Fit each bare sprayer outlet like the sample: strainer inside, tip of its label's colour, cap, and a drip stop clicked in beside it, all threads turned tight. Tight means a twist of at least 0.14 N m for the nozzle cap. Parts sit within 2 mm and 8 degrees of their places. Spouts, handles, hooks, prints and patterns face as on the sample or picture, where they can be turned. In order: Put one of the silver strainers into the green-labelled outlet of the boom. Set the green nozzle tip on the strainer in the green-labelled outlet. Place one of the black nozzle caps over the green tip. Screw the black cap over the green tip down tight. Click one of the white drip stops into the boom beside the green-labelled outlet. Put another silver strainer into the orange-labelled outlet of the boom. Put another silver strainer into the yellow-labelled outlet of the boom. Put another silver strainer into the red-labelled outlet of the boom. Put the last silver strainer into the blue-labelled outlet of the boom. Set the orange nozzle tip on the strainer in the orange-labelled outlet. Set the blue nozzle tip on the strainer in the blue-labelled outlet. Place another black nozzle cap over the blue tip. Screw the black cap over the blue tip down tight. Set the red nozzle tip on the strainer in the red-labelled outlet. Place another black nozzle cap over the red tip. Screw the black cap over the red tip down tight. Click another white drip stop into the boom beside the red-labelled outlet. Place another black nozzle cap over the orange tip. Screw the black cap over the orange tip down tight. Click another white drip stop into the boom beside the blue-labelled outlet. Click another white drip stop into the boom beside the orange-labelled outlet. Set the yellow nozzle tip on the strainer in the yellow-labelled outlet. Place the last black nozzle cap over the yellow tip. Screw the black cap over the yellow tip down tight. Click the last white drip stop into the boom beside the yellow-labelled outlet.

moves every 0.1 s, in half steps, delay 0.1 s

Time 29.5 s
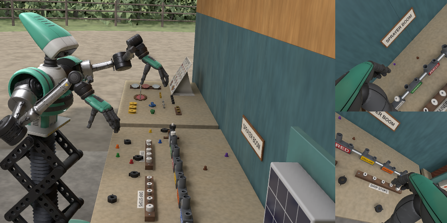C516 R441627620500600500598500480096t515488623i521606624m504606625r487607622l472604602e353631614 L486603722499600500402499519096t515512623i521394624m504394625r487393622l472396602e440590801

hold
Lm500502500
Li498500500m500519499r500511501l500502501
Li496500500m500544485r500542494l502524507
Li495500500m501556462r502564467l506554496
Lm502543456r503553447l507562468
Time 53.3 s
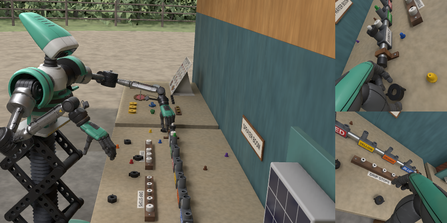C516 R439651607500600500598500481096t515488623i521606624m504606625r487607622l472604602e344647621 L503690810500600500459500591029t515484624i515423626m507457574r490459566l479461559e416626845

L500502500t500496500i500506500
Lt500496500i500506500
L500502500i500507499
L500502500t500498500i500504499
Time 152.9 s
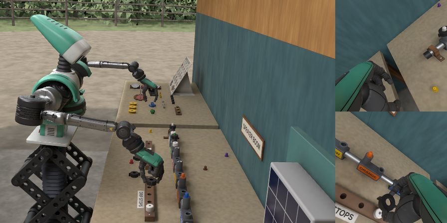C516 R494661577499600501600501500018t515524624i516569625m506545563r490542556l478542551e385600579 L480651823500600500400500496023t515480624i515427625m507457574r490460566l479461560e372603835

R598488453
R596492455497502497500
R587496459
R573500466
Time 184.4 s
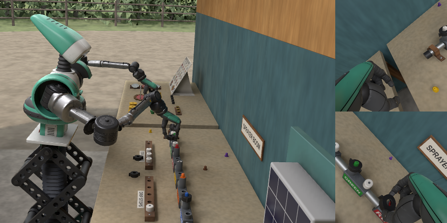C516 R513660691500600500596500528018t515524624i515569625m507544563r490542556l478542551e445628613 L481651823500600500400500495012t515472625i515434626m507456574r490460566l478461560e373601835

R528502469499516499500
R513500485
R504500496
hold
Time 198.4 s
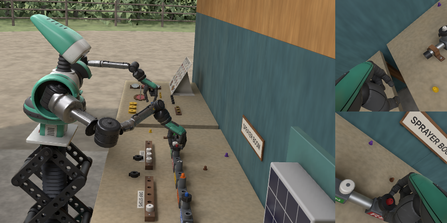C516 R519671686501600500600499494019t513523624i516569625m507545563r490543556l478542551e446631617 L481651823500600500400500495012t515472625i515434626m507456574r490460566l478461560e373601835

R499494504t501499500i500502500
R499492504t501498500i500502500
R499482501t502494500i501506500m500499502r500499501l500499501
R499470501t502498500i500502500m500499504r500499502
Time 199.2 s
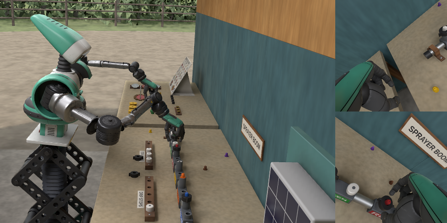C516 R515661690501600501600499496024t515519624i515574625m507544569r490542560l478540554e447629617 L481651823500600500400500495012t515472625i515434626m507456574r490460566l478461560e373601835

R417514563499480501500m500500504r500498504l501499503e502508507
R419526561499478501500
R421536558499478501500r500500502l500499503
R427544555500478503500r500500502
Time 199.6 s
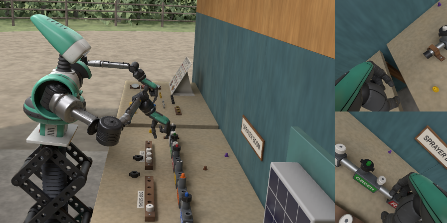C516 R498665703501600500599499511024t515520624i515573625m507544574r490540564l479539557e447630619 L481651823500600500400500495012t515472625i515434626m507456574r490460566l478461560e373601835

R439546548501478501500
R451546537501480501500r500501501l500501501
R467538525500482500500
R481526515500486500500
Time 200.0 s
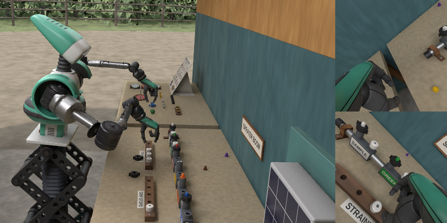C516 R486674712500600500597500526024t515520624i515573625m507544574r490540566l478539559e446636622 L481651823500600500400500495012t515472625i515434626m507456574r490460566l478461560e373601835

R492514506
hold
hold
hold
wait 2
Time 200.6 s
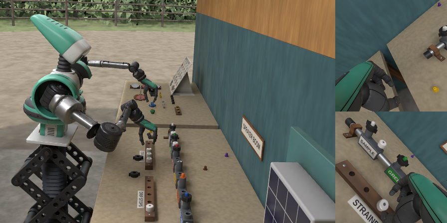C516 R484677713500600500595500530024t515520624i515573625m507544574r490541566l478539559e446638622 L481651823500600500400500495012t515472625i515434626m507456574r490460566l478461560e373601835

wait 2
R504510498500498500500
R507520495
R505528497
R504528498e497504497
R501526499
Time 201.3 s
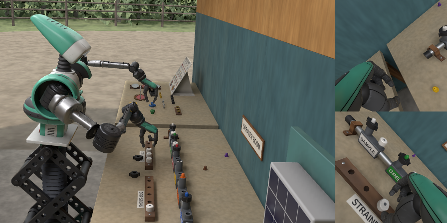C516 R485680713500600500595500531024t515520624i515573625m507544574r490541566l478539559e445639621 L481651823500600500400500495012t515472625i515434626m507456574r490460566l478461560e373601835

R501518499t500503500i500498500
R500510500t500505500i500495500
R500504500
R499502499t500504500i500495500
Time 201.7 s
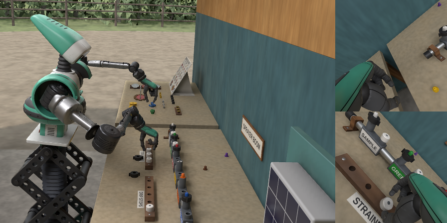C516 R485685713500600500595500531021t515522624i515572625m507544574r490541566l478539559e444639621 L481651823500600500400500495012t515472625i515434626m507456574r490460566l478461560e373601835

R499504499t500504500i500495500
Rt500504500i500495500
R500502500t500504500i500495500
Rt500504499i500496499
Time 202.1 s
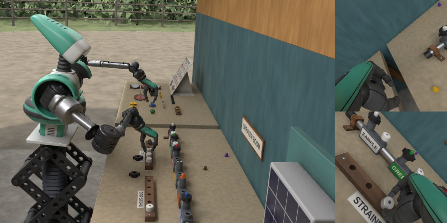C516 R485685713500600500595500531014t515526625i515567626m507544574r490541566l478539559e444640621 L481651823500600500400500495012t515472625i515434626m507456574r490460566l478461560e373601835

Rt501511497i502489497m500500498r500500498l501500498
Rt502519494i503482494m500500497r500500497
Rt502519494i503481494l501500497
R500498500t502520494i503480493m500500497r500500497
R500486500m500500497r500500497l500500498
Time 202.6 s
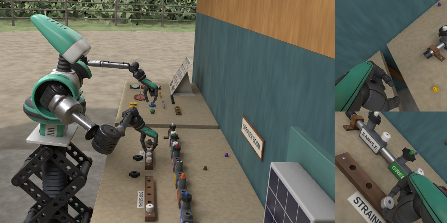C516 R485685713500600500595500531011t515528624i515565625m507544571r490541563l479539557e444640621 L481651823500600500400500495012t515472625i515434626m507456574r490460566l478461560e373601835

R500468500m500500497l500500498
R501442499m500500497r500500497l500500498
R502420494500502500500
R508404488500504500500m500500497r500501497l500501498e518458498
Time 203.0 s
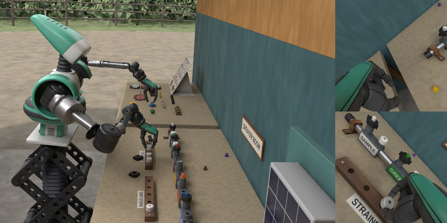C516 R485679713500600500595500531011t515528624i515565625m507544568r490540560l479540555e445638621 L481651823500600500400500495012t515472625i515434626m507456574r490460566l478461560e373601835

R514398481500504500500e517452493
R525398469500504500500m500500497r499501498l500501498
R533404457499504501500
R543418442499506501500
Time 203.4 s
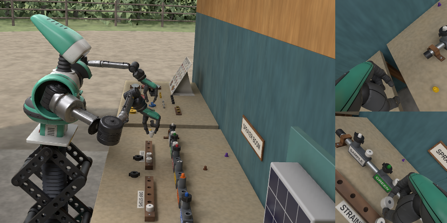C516 R489658709500600501596499528011t515528624i515565625m507544565r490541558l479541553e448629619 L481651823500600500400500495012t515472625i515434626m507456574r490460566l478461560e373601835

R554434430500506500500m500501499r500501499l500501499
R561460423500506500500
R565482418500506500500
R566510417500506500500e474494460
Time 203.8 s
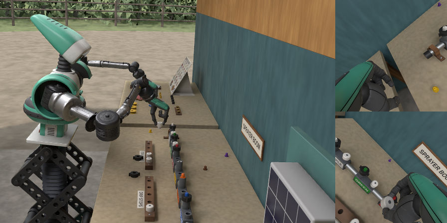C516 R499644695500600500597500524012t515528624i515565625m507545563r490542557l478542551e446623613 L481651823500600500400500495012t515472625i515434626m507456574r490460566l478461560e373601835

R563532420500504500500e471500463
R558554426499506499500
R550566435
R540572450500504500500
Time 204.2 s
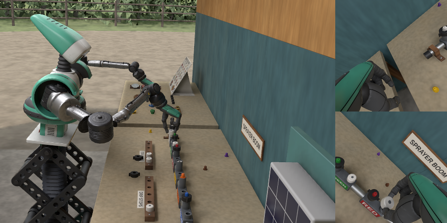C516 R512650678500600500598500520012t515528624i515565625m507545563r490542556l478542551e441623606 L481651823500600500400500495012t515472625i515434626m507456574r490460566l478461560e372601835

R530566463501506499500
R520554475
R510538485500504500500
R505518494
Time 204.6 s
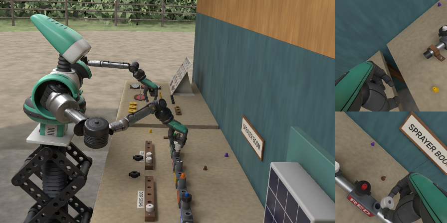C516 R519664669500600500599500517012t515528624i515565625m507545563r490542556l478542551e437627603 L481651823500600500400500495012t515472625i515434626m507456574r490460566l478461560e373601835

R501506499
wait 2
R499500501
R499504504
R498508506
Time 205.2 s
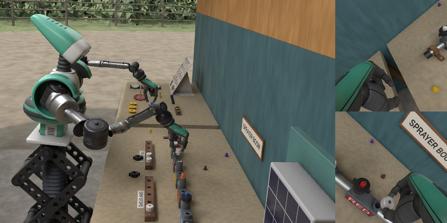C516 R520666668500600500599500516012t515528624i515565625m507545563r490542556l478542551e437628603 L481651823500600500400500495012t515472625i515434626m507456574r490460566l478461560e373601835

R498510506
R498508506
R499508504500500497500
R500508503
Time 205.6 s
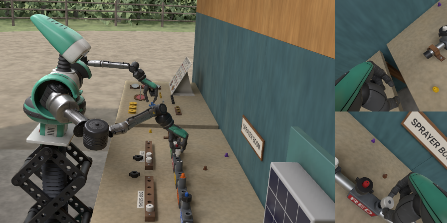C516 R519668670499600500599501516012t515528624i515565625m507545563r490542556l478542551e437629604 L481651823500600500400500495012t515472625i515434626m507456574r490460566l478461560e373601835

R500510500500500500500
R500510500
R500510500
R500508500
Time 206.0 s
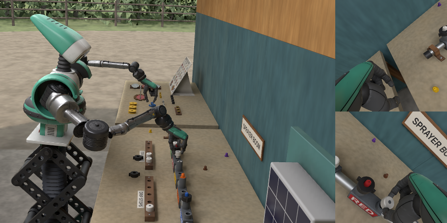C516 R520671670500600500599500516012t515528624i515565625m507545563r490542556l478542551e437630604 L481651823500600500400500495012t515472625i515434626m507456574r490460566l478461560e373601835

R500508500
R500508500
R500508500
R500508500
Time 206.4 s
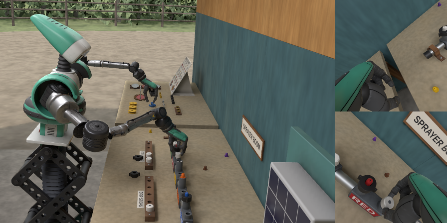C516 R520673670500600500599500516012t515528624i515565625m507545563r490542556l478542551e436631604 L481651823500600500400500495012t515472625i515434626m507456574r490460566l478461560e373601835

R500510500
R499508499
hold
R500502500
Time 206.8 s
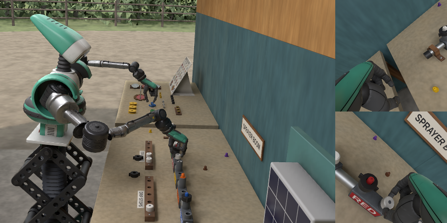C516 R520674670500600500599500516012t515528624i515565625m507545563r490542556l478542551e436631604 L481651823500600500400500495012t515472625i515434626m507456574r490460566l478461560e373601835

hold
hold
R500504500t504529489i505472488r500501500
R500508500t506541480i508461479
R500512500i508460478
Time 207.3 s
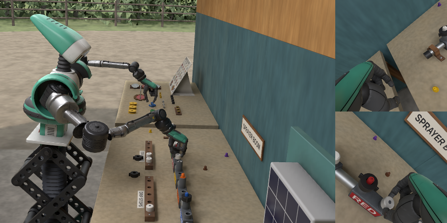C516 R520674670500600500599500516011t515528624i515564625m507545563r490542556l478542551e436631604 L481651823500600500400500495012t515472625i515434626m507456574r490460566l478461560e373601835

R500516500t505542479
R500520500t505541480r500500499
R500524500
R500530500
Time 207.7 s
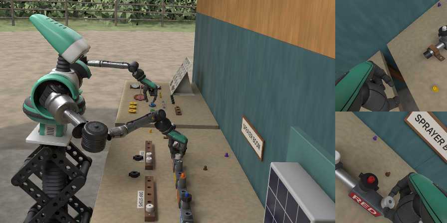C516 R519675670501600500599499516010t515530624i515565625m507545563r490543556l478542551e436632604 L480651823500600500400500495012t515472625i515434626m507456574r490460566l478461560e373601835

R500532500
R501536499e500504500
R503540500
R501544499
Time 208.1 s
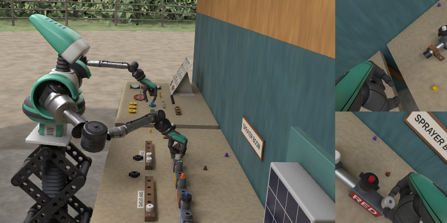C516 R519675670502600500599498516010t514529624i515564625m507545563r490543556l478542551e436631604 L480651823500600500400500495012t515472625i515434626m507456574r490460566l478461560e373601835

R507504498500500500500 L508502500
L508504500
R507506501
hold
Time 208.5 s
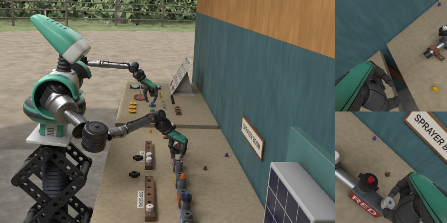C516 R520675670502600501599498516011t515527624i516563624m507545563r490543556l478542551e436631604 L481651823500600500400500495012t515472625i515434626m507456574r490460566l478461560e373601835

hold
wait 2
R503502500
R501498499
R500494500t506543478i508462479
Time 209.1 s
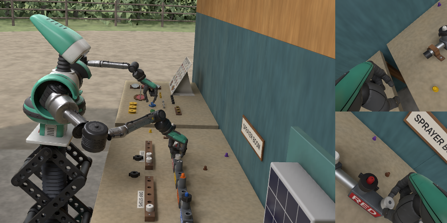C516 R520675670502600501599498516011t515528624i516563624m507545563r490543556l478542551e436631604 L480651823500600500400500495012t515472625i515434626m507456574r490460566l478461560e373601835

R500490500
hold
hold
R500490500500500500500t504534486i506470486
R500488500t501512497i502489497
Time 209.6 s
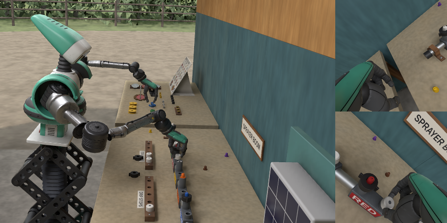C516 R520675670502600500599498516011t515528624i515563624m507545563r490543556l478542551e436631604 L481651823500600500400500495012t515472625i515434626m507456574r490460566l478461560e373601835

Rt500499500i500501500
R499488499t500499500i500501500
R499488499t500499500i500502500
R499494499t500499500i500502500
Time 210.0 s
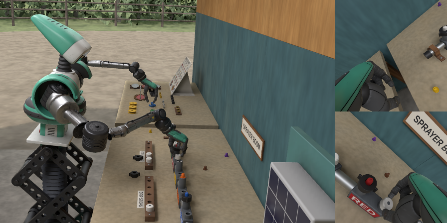C516 R520673670502600501599498516015t515525625i515565625m507545563r490543556l478542551e436631603 L481651823500600500400500495012t515472625i515434626m507456574r490460566l478461560e373601835

R499490499t500494499i500506500m500499502r500499501l500499501
R497476497i500507500m500499505r500497503
R494452489t500496500i500505501m500498507r500498506l501498505
R489434477m499499507l501499504
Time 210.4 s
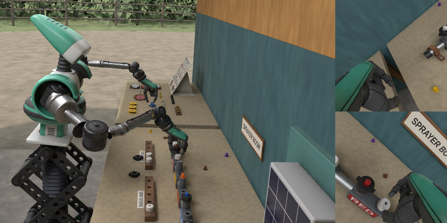C516 R520670669502600500599498516021t515521624i515570625m507544565r490541557l478541552e436630603 L481651823500600500400500495012t515472625i515434626m507456574r490460566l478461560e373601835

R480430453i500501500m499500506r500500503
R472436432t501501500r500500502l501499503
R465450416r500500502
R464466411t500501500m500500502l500499503e436464446
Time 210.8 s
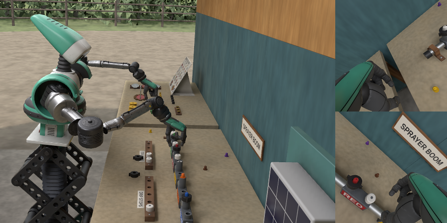C516 R516656661502600501599498516023t515520624i515573625m506543573r490540562l479540556e432624597 L481651823500600500400500495012t515472625i515434626m507456574r490460566l478461560e373601835

R467482420m500500501r500500502
R472494432r500500502
R480502450r500500502l500500501
R488504468
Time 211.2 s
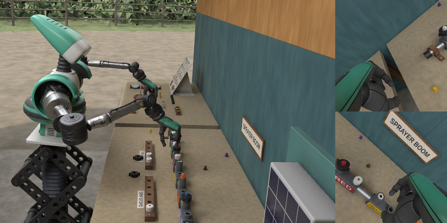C516 R509651644502600501599498516022t515521624i515573625m506543574r490540565l479539559e419618587 L481651823500600500400500495012t515472625i515434626m507456574r490460566l478461560e373601835

R495504485
hold
R500500500
hold
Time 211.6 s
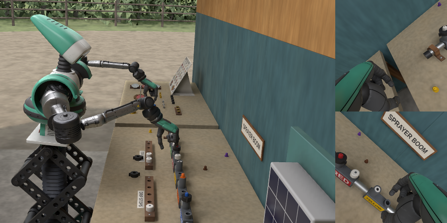C516 R507652639502600501599498516022t515521624i515573625m506543574r490540566l478539559e415617585 L481651823500600500400500495012t515472625i515434626m507456574r490460566l478461560e373601835

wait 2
B501496500
B504485500
B508470501
B511457502
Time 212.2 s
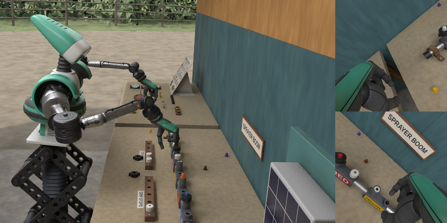C516 R508651638502600500599498516022t515521624i515573625m506543574r490540566l478539559e416617583 L481652822500600499400500495012t515472625i515434626m507456574r490460566l478461560e373601833

B513448502
B514445501
B514447501
B511456502
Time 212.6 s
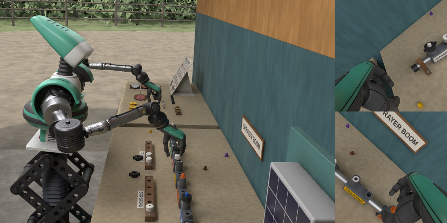C516 R515652617502600501599498516022t515521624i515573625m506543574r490540566l478539559e422617563 L487651801500600500400500495012t515472625i515434626m507456574r490460566l478461560e379601813

B508469502
B504484501
hold
hold
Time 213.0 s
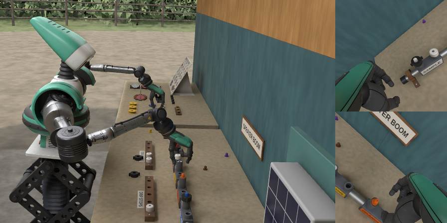C516 R520653603501600501599498517022t515521624i515573625m506543574r490540566l478539559e427617549 L492651787500600501400500495012t515472625i515434626m507456574r490460566l478461560e383601799

hold
hold
hold
hold
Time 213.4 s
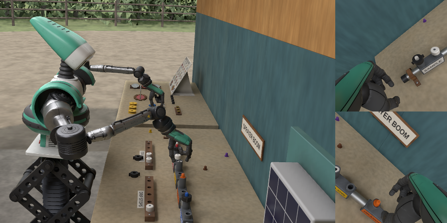C516 R519652605502600500599498517022t515521624i515573625m506543574r490540566l478539559e427617549 L491651789500600500400500495012t515472625i515434626m507456574r490460566l478461560e383601799

hold
hold
L499500501
hold
